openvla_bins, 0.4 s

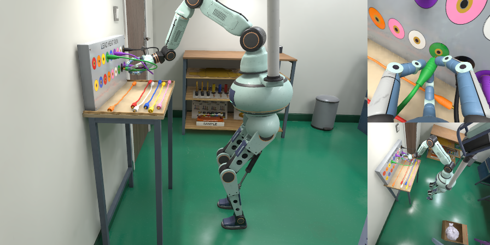R -319 -315 1648, -90 41 -14, -22 -13 97, 20, tips 0 -14 144, 20 11 147, -14 11 145. Base. Camera 1245, 1 -93 -36

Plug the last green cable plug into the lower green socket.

124 129 128 128 124 105 9 128 128 128 128 129 128 128 129 128 128 128 128
